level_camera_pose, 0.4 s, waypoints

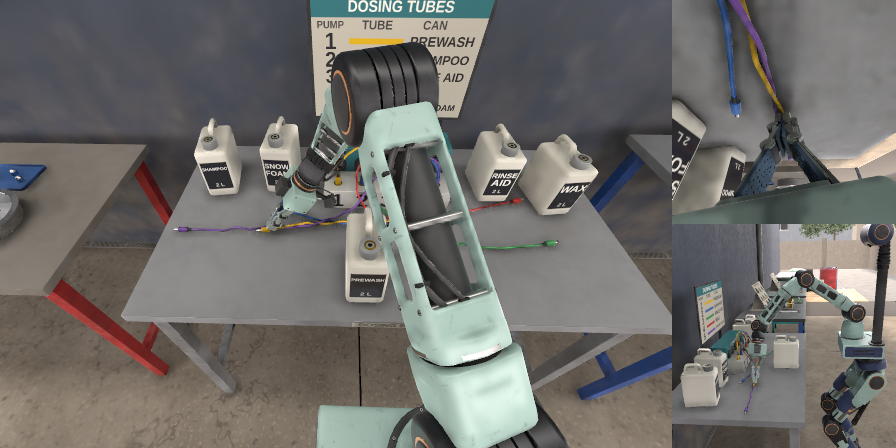R -171 640 564, -53 85 3, 14 13 -98, 0. Base. Camera 1451, 0 75 66, 100 0 0
R457660391447585503514513402000 B500500500

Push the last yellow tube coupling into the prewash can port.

R458658391446584501514510402027
